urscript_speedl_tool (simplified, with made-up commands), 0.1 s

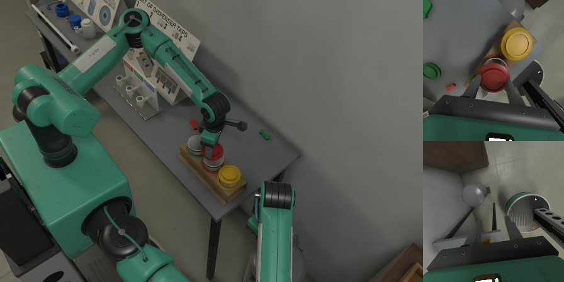R 182 989 439, 0 100 1, -78 1 -62, 51. L 43 1043 772, 0 100 1, -37 1 -93, 56. Base. Camera 1189, 3 79 61, 100 -4 0

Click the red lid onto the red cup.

right: speedl(in_tool([0.000, 0.000, 0.000, 0.00, 0.00, 0.00]), a=5)
right: rq_move(137)
left: speedl(in_tool([0.024, 0.009, -0.004, 0.00, 0.00, 0.00]), a=5)
left: rq_move(128)
set_base([0.000, 0.000, 0.00])
